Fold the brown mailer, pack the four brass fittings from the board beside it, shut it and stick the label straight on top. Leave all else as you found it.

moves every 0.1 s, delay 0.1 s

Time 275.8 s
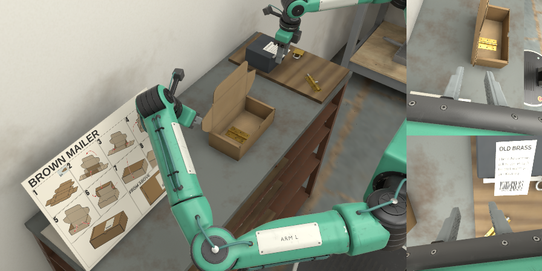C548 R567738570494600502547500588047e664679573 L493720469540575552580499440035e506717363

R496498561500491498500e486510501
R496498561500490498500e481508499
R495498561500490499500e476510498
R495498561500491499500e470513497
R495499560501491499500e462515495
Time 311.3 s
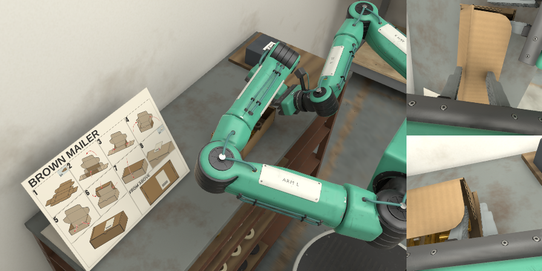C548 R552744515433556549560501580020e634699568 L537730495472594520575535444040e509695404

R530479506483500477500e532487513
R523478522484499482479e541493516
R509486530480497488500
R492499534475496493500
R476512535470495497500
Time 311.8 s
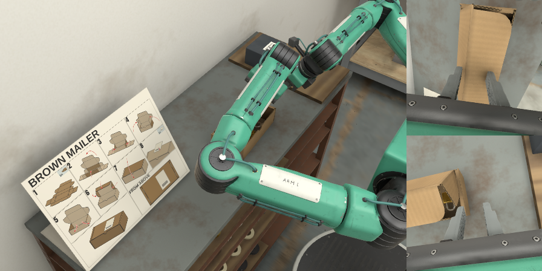C548 R562736521456586525558506582019e649697575 L537730495472594520575535444040e509695404

R466521531467493499500
R462524526467489501500
R459526521468485502500
R456528515470482503500
R457528505474482503500
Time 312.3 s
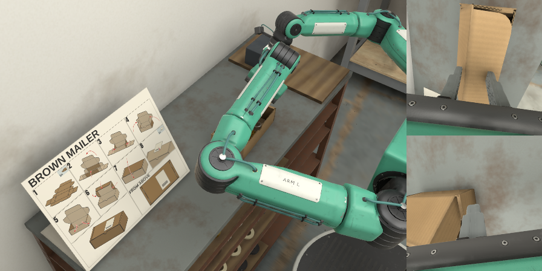C548 R544746537462585464544551574000e654718577 L537730495472594520575535444040e509695403

R460525492480485503500
R464522476487489502500e455521476
R469518459e463512479
R476515452e473509483
R484511455e481508487
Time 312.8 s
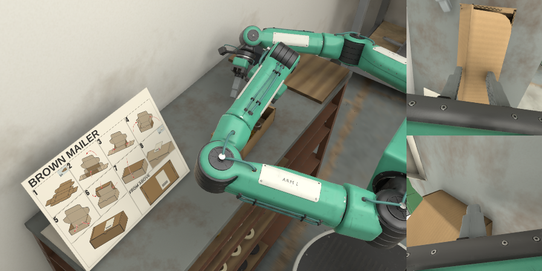C548 R522759527472567431526575561000e629734565 L537730495472594520575535444040e509695404

R494508465500500501500e491506493 L499504500499499498500
R507503476 L496512501497498496500
R513500487 L494518502497497495500
L495521502498498497500
R502499498 L498521500
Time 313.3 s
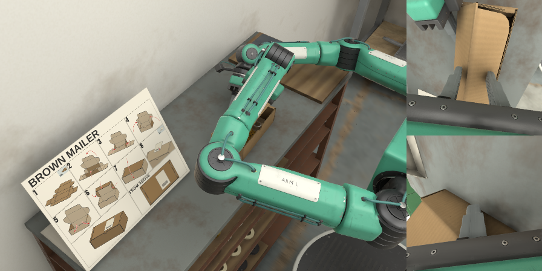C548 R522762514471567431525575562000e630735564 L536734495476596517578529445040e509698404

L502521496
L505521494500500500500
L507522493
L508519493499500500534e499507499
L509511492
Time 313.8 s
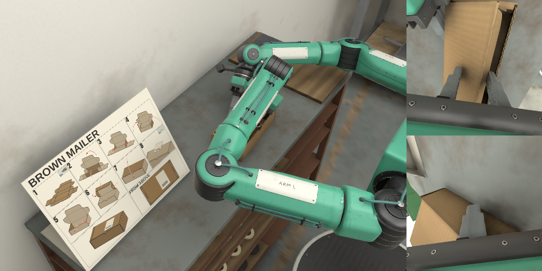C548 R522762513471567431525575562000e630736565 L537745494477596517579529446042e508703403

L509505492
R501499499 L509501493
L508502494
L505507496
L503511497
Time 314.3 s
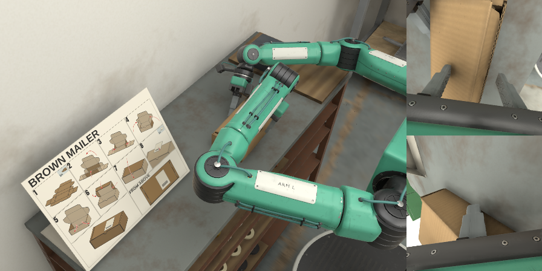C548 R522762513471567431525575562000e630736565 L541748491476596516579529446076e508704403

L502513498
L501513499
L501512499500500499500
L501510499
L500506499
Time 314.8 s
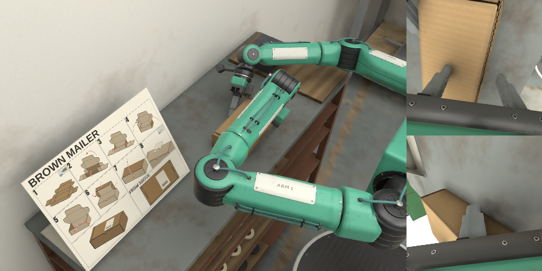C548 R522762513471567431525575562000e630736565 L542754490477596516579529446076e507708403

L500498499
L500486499
L500476499
L501472499
L501477500
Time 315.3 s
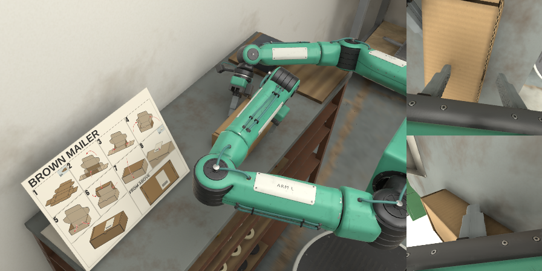C548 R522763513471567431525575562000e630736565 L542749490477596516579528445075e507705403

L501488500
hold
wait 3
L500500499
hold
hold
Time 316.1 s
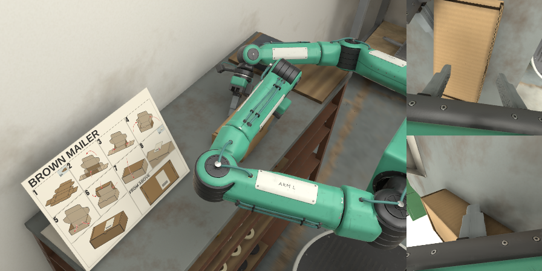C548 R522762513471567431525575562000e630736565 L542744490477596516579528445075e508703403

hold
R498490511503510497500 L489498498502501495460
R495480522506521495500 L476497497503501490460
R499473526508528494500 L470497495504501488460e494510470
R506471523509530493500 L472497496504501488460e495511472
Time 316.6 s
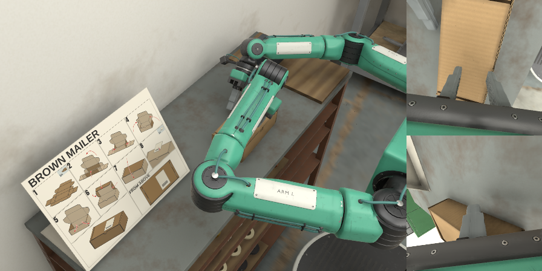C548 R521757519462572442541569559000e632731567 L535743489487597519581522445031e506705397

R511471522510526494500 L473496496504501489500
R513474518512518496500 L472497496504501489500
R515481511516500501500 L471498496504501488500
R517486504520482505500e508482503 L471497497505501488500
R519490502522471506500e508487503 L472497497505501489500
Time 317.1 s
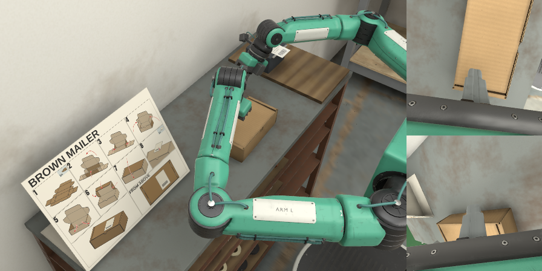C548 R528744529452584473554552566000e641711573 L518742487511595528583507444000e505713382

R520490500523467506500e506490502 L475497496504501490500
R521491499524466506500e509493503 L484498498502501494500
R521491499524466507500e510493503 L495500499
R520490499523466507500e510493503 L501498500500500500500
R521491499523466506500e511493503
